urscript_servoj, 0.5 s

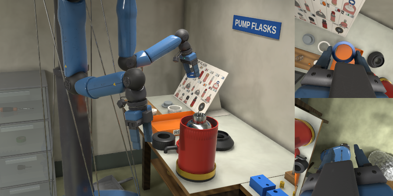R joints 15 -7 117 1 -101 -6, 412 -303 214, 17 -3 -99, -15 -99 0, 60. L joints 45 -8 126 -1 -97 10, 332 479 268, 24 27 -93, 83 -56 4, 69. Torso joints 787. Base. Camera 865 -1228 735, -40 85 -33, 90 43 2
servoj([0.2683, -0.1155, 2.0416, 0.0165, -1.7562, -0.1113]) # right
rq_move(93) # right
servoj([0.7929, -0.1371, 2.2013, -0.0252, -1.6951, 0.1817]) # left
rq_move(68) # left
set_torso([0.787])
set_base([0.000, 0.000, 0.0000])

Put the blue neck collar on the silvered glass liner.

servoj([0.2691, -0.1155, 2.0415, 0.0174, -1.7563, -0.1119]) # right
servoj([0.4399, -0.1372, 2.3362, -0.0441, -1.7669, 0.1995]) # left
rq_move(89) # left
set_base([0.000, 0.000, 0.0001])
